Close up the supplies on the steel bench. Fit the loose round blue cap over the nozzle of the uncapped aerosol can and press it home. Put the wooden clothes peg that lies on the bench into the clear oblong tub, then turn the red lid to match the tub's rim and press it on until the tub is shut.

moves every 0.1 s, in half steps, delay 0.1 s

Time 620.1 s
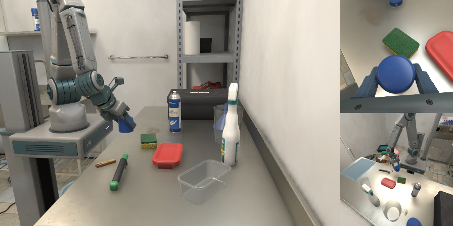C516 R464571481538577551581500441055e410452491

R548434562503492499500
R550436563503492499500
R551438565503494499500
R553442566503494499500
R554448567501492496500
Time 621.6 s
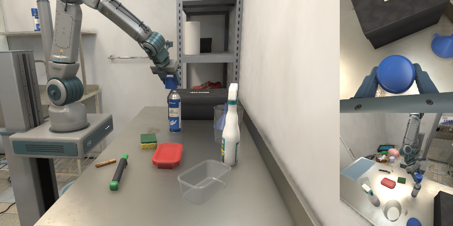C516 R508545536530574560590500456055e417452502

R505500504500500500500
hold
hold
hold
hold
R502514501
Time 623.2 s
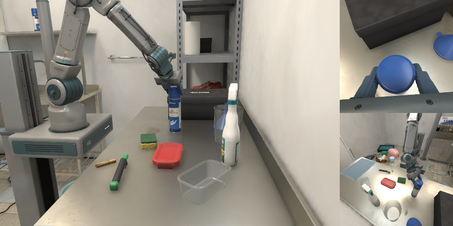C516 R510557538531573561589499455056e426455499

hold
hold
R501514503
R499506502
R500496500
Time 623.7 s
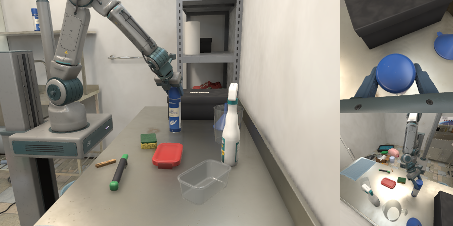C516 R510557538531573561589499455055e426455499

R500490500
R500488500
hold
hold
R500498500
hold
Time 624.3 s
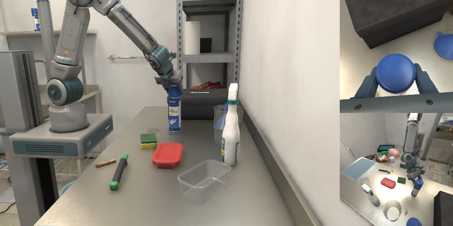C516 R510556538530574560590500455055e426455499

R498504499503500499500
R499508497503500497500
hold
R498500499500500500527
hold
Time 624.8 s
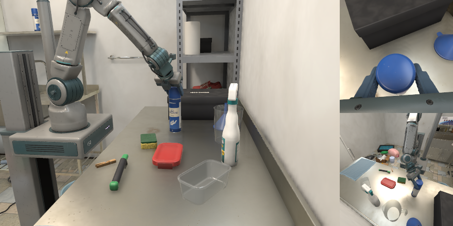C516 R510557538531573561590499455072e426455499

hold
hold
hold
hold
R495472490
R490440481500502500500
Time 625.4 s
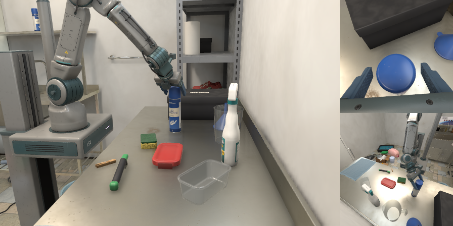C516 R509555537531573561590500456082e424454499

R484416473501508498500
R481412465503512499500
R466436454502516501500
R447470442499516502500
R432502435
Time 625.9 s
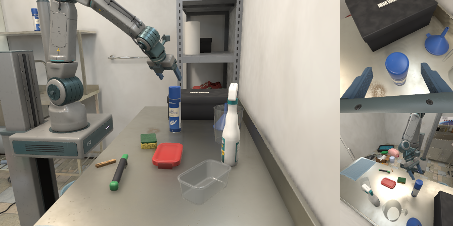C516 R501537526538572558584499446082e404450506

R427526431500498500460
R427540433499492502460
R426544435499490502460
R424546434499490502490
R427548433497490501500
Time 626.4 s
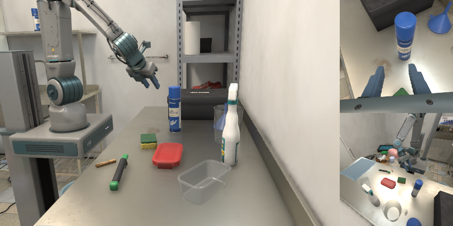C516 R481547508535573559586500450040e400449505

R431548432
R432550430
R434554429499502504500
R439556429499506504500
R443558428499510502500
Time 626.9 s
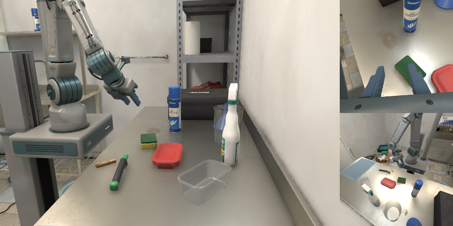C516 R464560488534574558587500450040e405450497

R448560428497514501500
R453562425497520501500e523518432
R455564424499524502500e520522422
R458566423499528502500
R462566422499530502500
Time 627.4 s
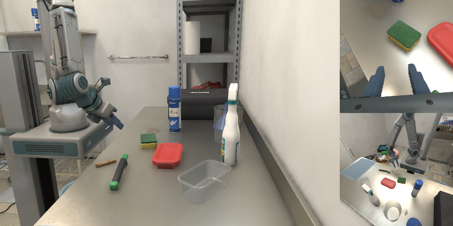C516 R452576470542574552577500436040e411454482

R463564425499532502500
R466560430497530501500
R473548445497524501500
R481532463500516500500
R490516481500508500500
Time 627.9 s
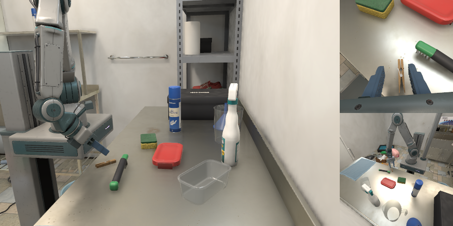C516 R443592451554575539558501418040e414465459

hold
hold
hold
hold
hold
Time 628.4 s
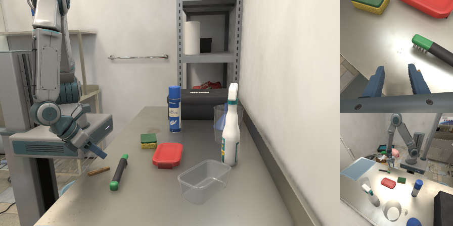C516 R442592451554575538557500418040e414465458

R498500482500498500500
R496498464
R492498452500496500500
R493498450497496501500
R494500459497496501500
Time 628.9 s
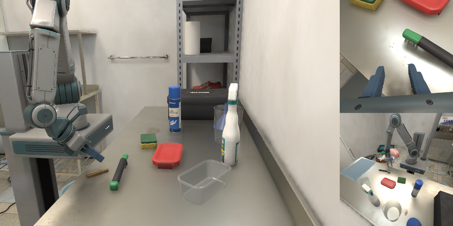C516 R441592442553575539559500419040e414467455

R496500471
R497498484
hold
hold
hold
R497502484501502498500
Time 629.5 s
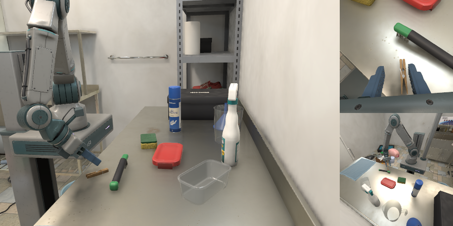C516 R441591438552576539560500420040e414468454

R494502470501504498500
R494502476
hold
R500498500
hold
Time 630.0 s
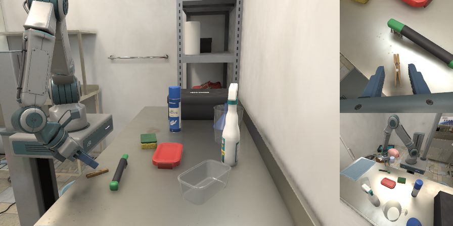C516 R440592433554575538558500419040e414470452

R502504501
R507520505
R514534509501500503500
R514538509
R512532509
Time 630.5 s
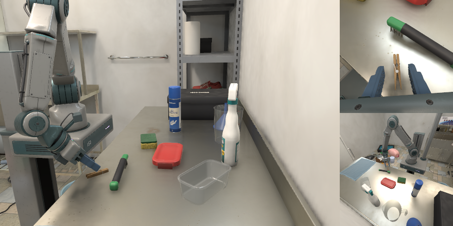C516 R442597434553576539558501419040e416473448

R507518505
hold
hold
R500500500498500499460
hold
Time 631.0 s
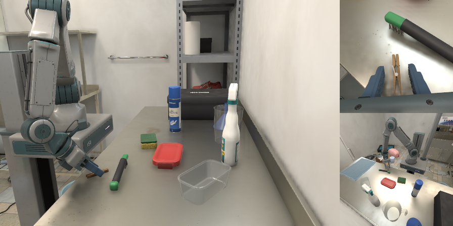C516 R443600435553576538558500419040e417475447

hold
hold
hold
hold
R500472500
R499442496499502502500
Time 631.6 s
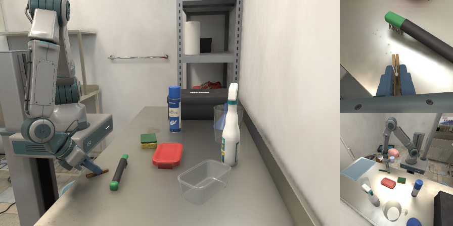C516 R443598435553576538558500419011e416473449

R500420483498502506500
R505412470495504509500
R521418459494504511500
R542430456494502511500
R566450454495502507500
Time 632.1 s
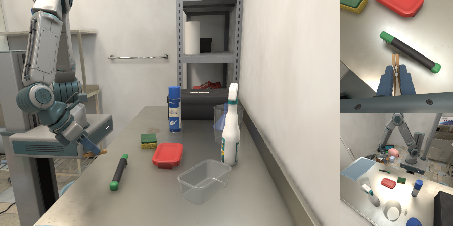C516 R448577427548581533556500417011e415462465

R582466455496502505500
R592480459
R595488462499502502500
R596496465
R596498465497500501500
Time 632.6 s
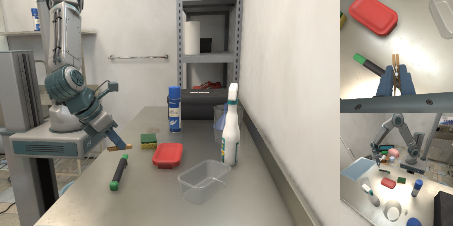C516 R472571417546583531555501416011e425466463

R597502467497500501500
R598504470
R598508472497502501500
R598512476
R599518481497500501500
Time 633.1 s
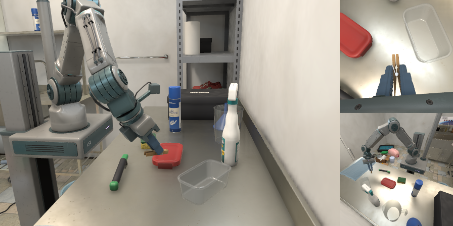C516 R499572409545584530555501416011e439476458

R596522482
R593524483497500501500
R586522487
R567518490
R545512493
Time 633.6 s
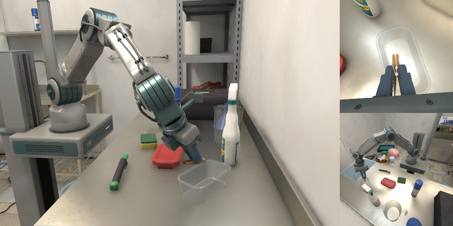C516 R523578406543585529555501417011e452490454

R521506495
R505502498499500502500
hold
R500500500500500500500
R501504503
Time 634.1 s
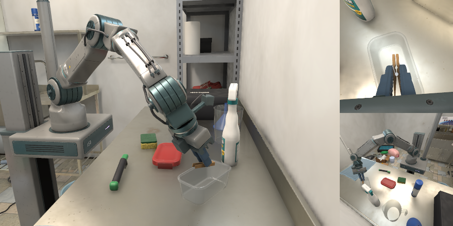C516 R526579405543586529555500417011e453492454

R507526509
R515552516
R517566517
R516564514
R510554512
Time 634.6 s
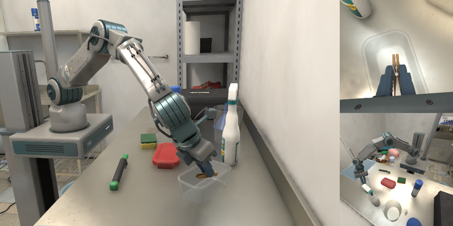C516 R529592409543586529555501417011e457498452

R506542506
R501522503
R498506499
hold
hold
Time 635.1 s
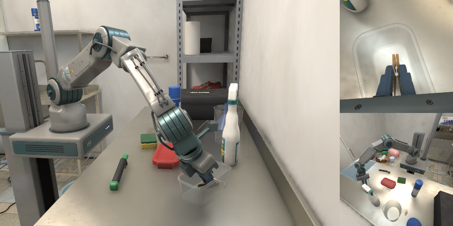C516 R529597410543586529555500416011e458501452

R500500500500500500515
hold
hold
hold
hold
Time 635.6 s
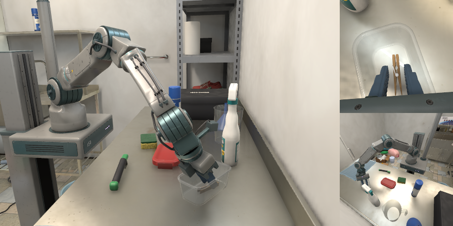C516 R529597410543586529555500416026e458501452

hold
R497472497
R494440494
R489414494498498499500
R485408499500496500500
R477424523500484500500
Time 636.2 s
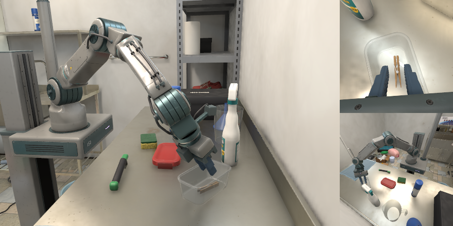C516 R527581409543586529556500417026e454492455

R466448547500472500500
R461472567500466500500
R460490575500464500540
R460504581500464500540
R458512585502464501540
